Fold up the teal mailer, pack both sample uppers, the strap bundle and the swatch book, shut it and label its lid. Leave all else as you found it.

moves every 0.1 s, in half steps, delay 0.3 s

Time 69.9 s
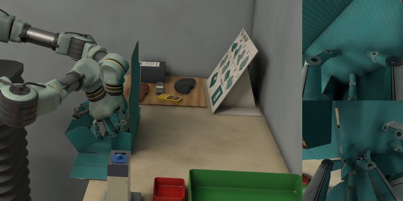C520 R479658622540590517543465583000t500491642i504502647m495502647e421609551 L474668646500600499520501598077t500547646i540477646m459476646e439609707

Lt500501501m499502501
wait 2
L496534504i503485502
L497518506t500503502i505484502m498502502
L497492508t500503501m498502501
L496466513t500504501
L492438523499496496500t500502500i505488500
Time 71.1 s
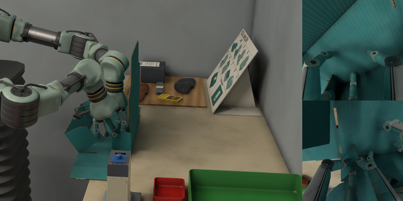C520 R479658622539590518544465582000t500492641i504503647m495503647e421609551 L474665648500600500519500598088t500549648i544461648m457478648e440607710

L467428602482482476500t500498500i500504499m502500500
L468454606479478476500i499502500m503501500
L468476609476476476500t500492499i491505499m511506499
L469492610473474476500t500498500i498502500m502501500
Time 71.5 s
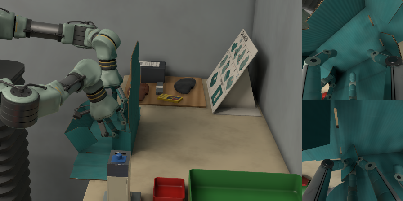C520 R479658622539590518544465582000t500492641i504503647m495503647e421609551 L470649659510599494515504599081t500548647i542474647m458477647e439600727

L471500612472472475500t500489498i487508497m513507497
L472506613472474475500t500499500i499501500m499500500
L471514615472476475500t500494499i493504499m508504499
L469526619474480477500t500501501i502499502m497498502
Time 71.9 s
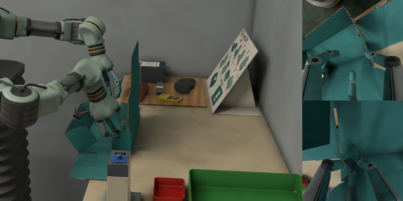C520 R479658622539590518544465582000t500492641i503503647m494503647e420609551 L465643677526595483503516599068t500543646i537478646m465480646e430604751

L468540623476484479500i500500501m499500501
L468550626477488480500i502499501m497498501
L468556626479488479500t500499500i501500500m499500500
L468556629480490480500t500499500
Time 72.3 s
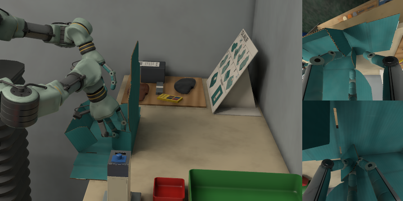C520 R479658622539590518544465582000t500492641i503503647m494503647e420609551 L461645696543586473493533594057t500538646i532481646m469482646e410613773

L469554625480490480500i499501500m501501500
L475558610479488482500t500496499i495503499m506503499
L483564588476488482500t500499500i500501500m501500500
L495578551472486486500i501500500
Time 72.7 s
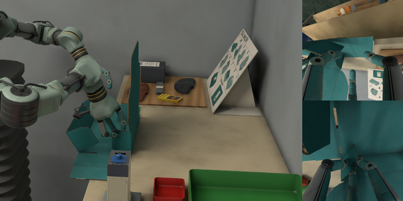C520 R479658622539590517544465582000t500492641i503503647m494503647e421609551 L455653717555577467490545589060t500538647i533481646m467481647e380613791

L506584523470486490500i502499500e470552493
L518580501472486494500e482590482
L530564496477488497500e490596476
L541534496486492497500e506572477
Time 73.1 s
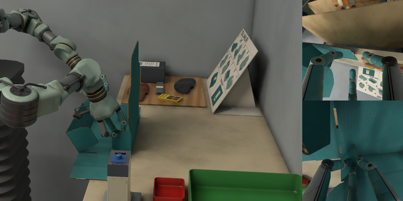C520 R479658622539590517544465582000t500492641i503503647m494503647e420609551 L452664733565566462489558581056t500537646i532482646m469482646e363602798

L545506494493498499500e523540483
Rm535480465 L541476493496508504500e541490496
L533454496496516507500t500502500i501499500m498499500e545456505
L525442497494522511500e540448508
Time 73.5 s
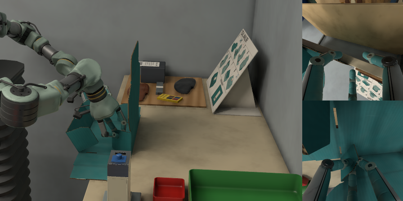C520 R479658622539590517544465582000t500492641i503503647m494503647e421609551 L457676733569558457486569571058t500537647i533481646m468482647e361616795

L520438494492526511500t500502500i501499501m498499500e531468503
L518436487489530514500t500504500i503497501m496498500e530490496
L518434479486534517500
L518434470485538518500t500505500i504495500m495497500
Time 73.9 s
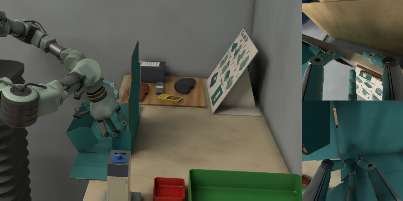C520 R479658622539590517544465582000t500492641i503503647m494503647e421609551 L463670733564559451488571570061t500538647i534481646m467481647e367613795

L518438462486540520500t500504500
L518446453489542520500t500505500i504495499m496497500
Rt500517490 L520454446492542517500i503495499m497498500
L517464441494540511500t500505500i504494499m495497500
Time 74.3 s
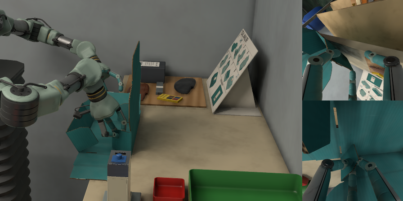C520 R479658622539590517544465582000t500492641i503503647m494503647e421609551 L465661730548561437494574567070t500542646i539479647m463479647e373612794

R496524499 L515474436497536500500
R497516497 L512482433500532492500t500505500i504495500m495497500
R500506497 L507488436501526487500i504496500
R501500499 L503490441503522489500t500506500i506495500m495498500
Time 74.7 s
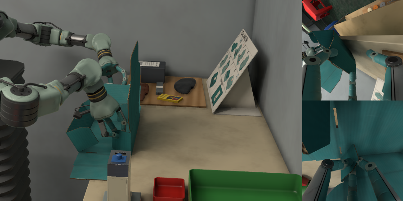C520 R479658622539590517544465582000t500492640i503503647m494503647e421609551 L468653722526560424502578562081t500548646i544475646m459476647e386616788

R501498499 L494490446503516492500t500504500i505496500m496498500
R501498499 L490488451503510494500t500505500i506496500m494496500
Rt500518489 L486488455501508496500t500504500i503499500m495496500
Rm535480466 L484490459503506497500t500505500i502500500m493495500
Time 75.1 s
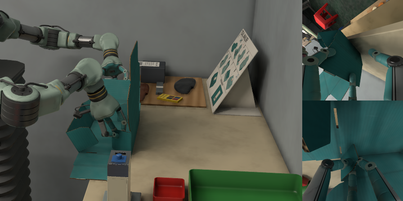C520 R479658622538591517545466583000t500492641i504503647m494503647e421609551 L470650712516559421517577561091t500553647i548471646m454474647e394618783

L481494462503504500500t500504500m494495499
L480498463503502503500t500505500i503500500m494495499
Ri466480466 L480500466503500506500t500504500i503499500m495495499
L480502469503498506500t500504500i504498500m496495500
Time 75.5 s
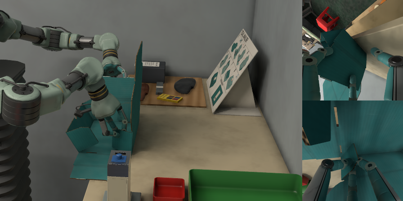C520 R480657622538591517545466583000t500492641i504503647m494503647e421608551 L468649704513560421522576561104t500559647i553468646m448471647e397618781

L479502470503498506500t500504500i504498500m496496500
R496506499 L479502473503498506500t500504500i504498500
R494514500t500519489 L483502477503500506500t500505500i504498500m497497500
R494520500 L486500483t500504500m499498501
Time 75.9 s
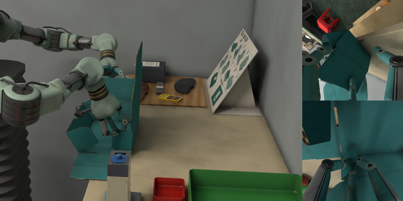C520 R480657622538591517545466583000t500492641i504503647m494503647e421608551 L465649699511561422521576562116t500564647i556468646m440466646e398619780

R493526499 Li502499500
R494528497 L497498494501500501500m502500501
R496528499 Lm504500501
Rt500517489m535479465 Lm504501501
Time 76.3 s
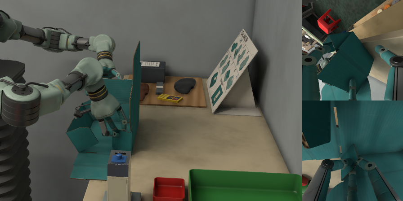C520 R479658622538591517545466583000t500492641i504503647m494503647e421608551 L463650695510562422518576563127t500570647i560465646m435462646e398619780

L500500497m505501501
Rt500517490 Lm505502501
Lm505502501
Lm505502501
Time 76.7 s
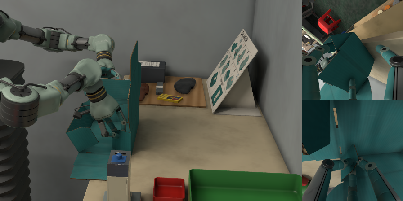C520 R479658622539590517544465582000t500493641i503504647m494503647e420609551 L462650695510563423517576563127t500571647i561465646m436462646e398619779

L496500496501500499500
L492500497503498500500t500502500i502499500m502500501
L484502499503496500500m501499501
L477502500504494499500m500499500
L472504500504494499500t500503500i503498500m498497500
L470504499506492497500t500501500i501499500m499498500
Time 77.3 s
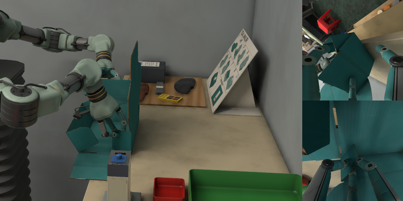C520 R479658622539590517544465582000t500493641i503504647m494503647e420609551 L462650695511563423517575564125t500571647i561465646m439465647e398620780

L475510497508488491500t500505500i504497500m495496500
L479516496508484483500t500501500i501500500m498498500
L484522493510480476500t500505500i504498500m494495499
L490522490510480473500
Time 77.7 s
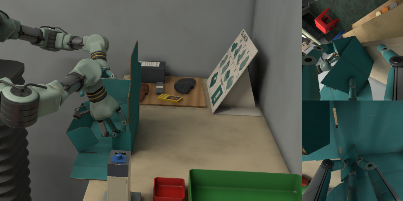C520 R479658622539590517544465582000t500493641i503504647m494503647e420609551 L458651695514564425515574566132t500574647i564463646m436463647e394619782

L497514489506486477500m496497500
L504506487503492483500t500498500i498501500m501500500
L508500489500498489500t500495501i495503502m505502502
L511498489497500492500t500489502i487507504m514507504
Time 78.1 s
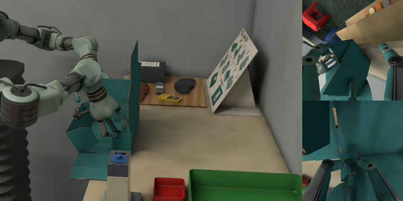C520 R479658622539590517544465582000t500493641i503504647m494503647e420609551 L455654695529566431516568572142t500579647i568461646m429459646e389619785

L511498489497502494500t500481504i477513505m525514506
L513500490497504494500t500473502i465520502m537521504
L514498489497504494500t500478501i469518500m533518502
L514498489t500482499i473515497m530514498
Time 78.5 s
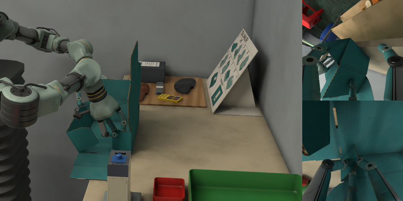C520 R479658622539590517544465582000t500493641i503504647m494503647e421609551 L456655693538563432519566572135t500575648i564463648m432461647e387621785

L513498487497502494500t500518497i512493496m488490495
L514498489497502494500t500501497i510493495m491491494
L515498487497502494500t500508497i517488494m481484493
L514494486497504494500t500500498i511491495m488488494
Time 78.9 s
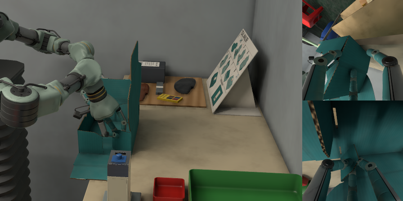C520 R479658622539590517544465582000t500493641i503504647m494503647e421609551 L458655692538560430522567571066t500546650i534482651m466483652e388622784

L511494486497502494500t500509499i516489496m481484495
L507494484496502493500t500503500i508494499m489488498
L501496484496502493500t500503500i502499502m489488499
L496498484496502493500t500498500i493504503m497494500
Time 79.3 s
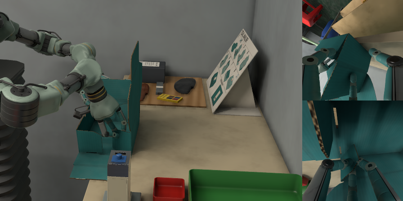C520 R479658622539590517544465582000t500493641i503504647m494503647e421609551 L461655691539558429525568569094t500555647i550472645m453475645e389624783

L491498483496502493500i492505503m501496501
L490500482i495503502m504500503
L491500480494500494500t500499500i499501501m511506504
L490500482494500494500t500499500m513507503
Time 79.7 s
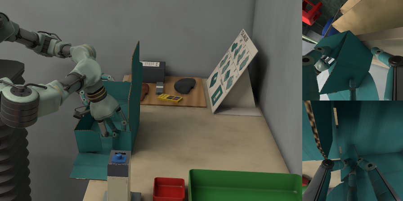C520 R479658622539590517544465582000t500493641i503504647m494503647e421609551 L461654689541555427528569567114t500559647i557467645m439465643e389625782

L490500482494502494500t500504500i497501500m508504502
L489500483497502494500t500495500i485508500m516508502
L489502480499502496500t500484499i474515497m528513499
L490502482t500481499i473515496m531514498
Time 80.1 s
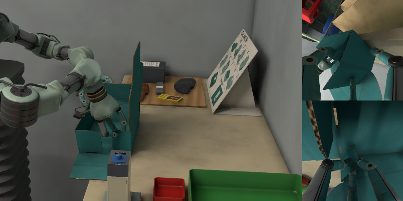C520 R479658622539590517544465582000t500493641i503504647m494503647e421609551 L460654687543551425530570565106t500557647i553470647m442468645e387628782

L491502483503502503500t500493500i487507499m517506500
L493504487509502506500t500492499i491505498m515505498
L491504489511502508500t500501501i507495502m502497501
L490504487513502510500t500499501i503497502m502496501
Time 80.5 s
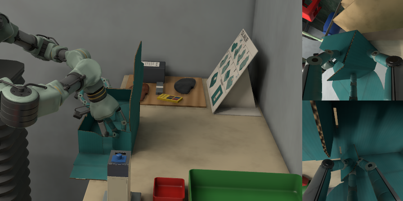C520 R479658622539590517544465582000t500493641i503504647m494503647e421609551 L459654684544547424533570563071t500545646i534481645m458479646e386629781

L490504487510504510500t500499500i499500501m505498500
L493502487509504508500t500494499i491505498m511502499
hold
Lt500501500i504498500m507500500
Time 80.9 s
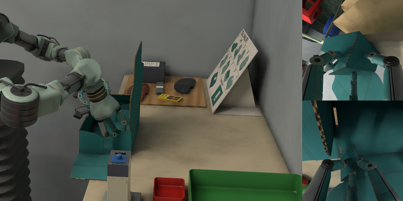C520 R479658622539590517544465582000t500493641i503504647m494503647e421609551 L458654683543552426531569566069t500542647i535480647m458481646e388629781

Lm508500500
Lm509500500
Lm510500500
L497504494m511500500
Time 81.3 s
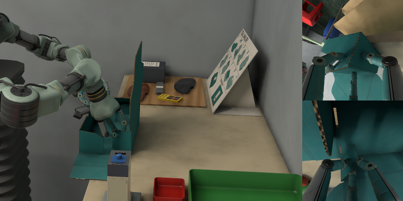C520 R479658622539590517544465582000t500493641i503504647m494503647e421609551 L457654682541555427530568567060t500537646i528484645m459481646e390628780

R494524497 L497504494503502503500m512499500
R496520499 L496504496504502504500m513499499
R497514497 Lm513500499
R499506499 L494504497504504504500m513500499
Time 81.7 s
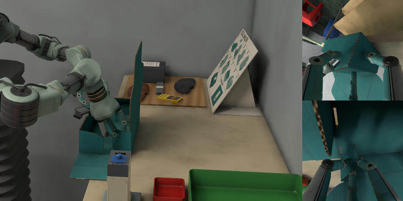C520 R479658622539590517544465582000t500493641i503504647m494503647e421609551 L457654682540555427530568567066t500540646i534480646m460480647e390628780

R500498497e504490501 L494504497503504506500m513501498
R501494499 L496504496506504508500m512502498
R501494499t500518489 L497504497507504513500m510504498
L499506496513508521500
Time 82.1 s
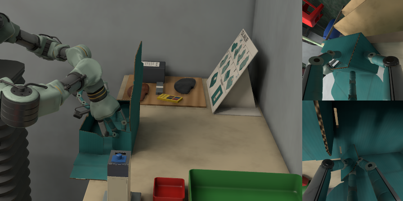C520 R479658622538591517545465582000t500492641i503503647m494503647e421609551 L457654682540556427529567568065t500540646i535480646m464478647e391628780

R497498500 L501508496516510530500
L503510494517514537500
L503512494517514537500m505505499
Rm535480466 L501510496514512534500
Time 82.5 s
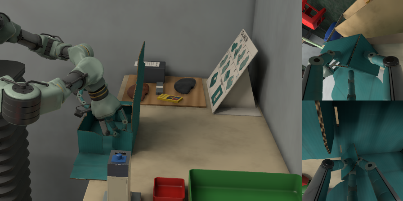C520 R480657622538591517545466583000t500492641i504503647m494503647e421607551 L457655682534561428527567569063t500540646i535480646m469476646e393627779

L500508497511510525500m501504500
Lm500504500
L497504500m499504500
Lm498504500
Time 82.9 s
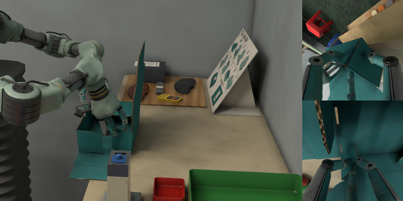C520 R480657622537591517545466583000t500492641i504503647m494503647e421607551 L457657681517571432519565573061t500540646i535480646m472478646e402623775

L497502500503500503500m497504501
L497502500m496505501
Rt500519488 Lm496505501
Lm496506501
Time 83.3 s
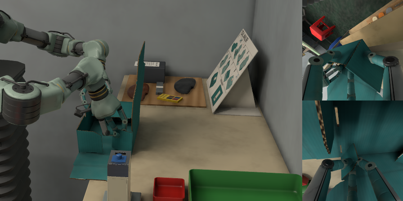C520 R480657622537591517545466583000t500492641i504503647m494503647e421607551 L457657681510574433517565574061t500540646i535480646m471477646e405622773

Lm495506500
Lm495507500
Rm535479466 L500500500501498507500m495507500
Ri466480466 L501496501501500516500
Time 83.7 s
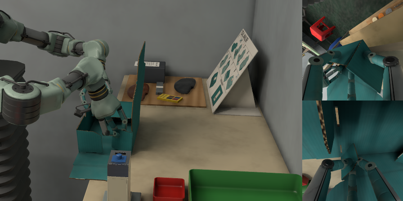C520 R479657622537591517545466583000t500492641i504503647m494503647e421607551 L457657681510574434517564575063t500540646i535480646m469478647e405622773

L503492500503500528500
L504490501504500538500
L506488500506500545500
L506486500507500547500
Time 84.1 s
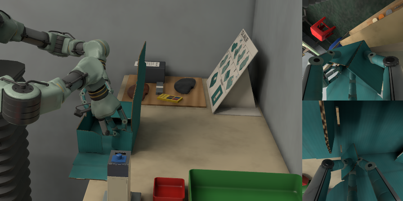C520 R479657622537591517545466583000t500492641i503503647m494503647e421607551 L457657681508574434515565575064t500540646i535480646m465480647e406622772

L510486499509502545500
L516486499509502542500
L530490496510502530500
L542494494516502515500m498504500
